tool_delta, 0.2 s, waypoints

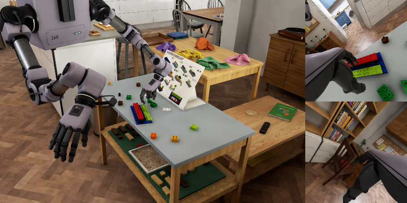R -227 529 691, -16 96 -24, -18 -27 -94, 96, tips 15 -12 123, 26 105 124, 5 106 125, -16 106 122, -40 102 103. L -17 787 1539, -1 100 0, 82 0 57, 63, tips 15 -8 124, 24 -86 126, 5 -85 125, -11 -40 66, -27 -38 59. Base. Camera 869, 0 46 89, 100 -1 0

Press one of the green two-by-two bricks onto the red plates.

R500500500500500500500t500500500i500500500 L522541505499499489497t500499500i500500499m500501500r500500500l500500500 B500500500
